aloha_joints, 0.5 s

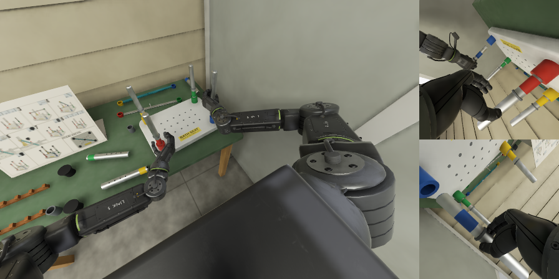R joints 48 60 -78 109 -35 -61 16, 592 -322 216, 70 -72 -2, 72 70 -5, 19, tips 13 23 104, 16 54 105, 3 54 105, -10 53 102, -23 49 92. L joints 48 30 -97 110 -53 -59 12, 498 -17 175, 99 13 4, -13 99 2, 42, tips 13 -12 104, 18 -67 105, 4 -67 105, -10 -67 102, -23 -68 92. Torso joints 653. Base. Camera 116 -36 651, 49 -28 -82, -49 -87 0
[0.835, 0.517, -1.695, 1.923, -0.928, -1.034, 0.203, 0.52, 0.013, -0.012, 0.104, 0.018, -0.067, 0.105, 0.004, -0.067, 0.105, -0.010, -0.067, 0.102, -0.023, -0.068, 0.092, 0.832, 1.043, -1.365, 1.901, -0.611, -1.057, 0.279, 0.23, 0.013, 0.023, 0.104, 0.016, 0.054, 0.105, 0.003, 0.054, 0.105, -0.010, 0.053, 0.102, -0.023, 0.049, 0.092, 0.653, 0.000, 0.000, 0.000]

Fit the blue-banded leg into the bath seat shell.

[0.835, 0.517, -1.695, 1.923, -0.928, -1.035, 0.203, 0.53, 0.013, -0.012, 0.104, 0.018, -0.067, 0.105, 0.004, -0.067, 0.105, -0.010, -0.068, 0.102, -0.023, -0.069, 0.092, 0.799, 1.033, -1.379, 1.882, -0.696, -1.080, 0.305, 0.05, 0.013, 0.050, 0.093, 0.017, 0.039, 0.100, 0.004, 0.046, 0.102, -0.010, 0.049, 0.101, -0.023, 0.050, 0.092, 0.653, 0.000, 0.000, 0.000]
